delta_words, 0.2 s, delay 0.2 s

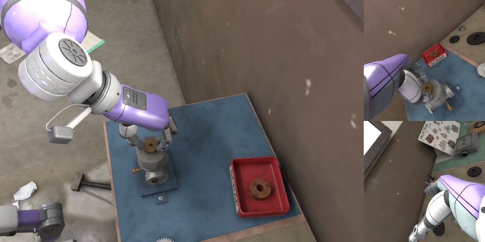R 18 341 -70, 74 29 61, 50 36 -79, 96, tips 15 -12 123, 21 106 124, 4 106 125, -13 107 122. L -55 478 263, 0 100 0, -100 0 -10, 20, tips 15 -28 124, 24 -64 126, 6 -62 125, -10 -40 62. Camera 611, 0 84 55, 100 -1 0

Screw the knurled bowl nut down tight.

R right 0 tipaway 0 L left 1 cw 47 close 15t501491498i499508498m500505498r500499495
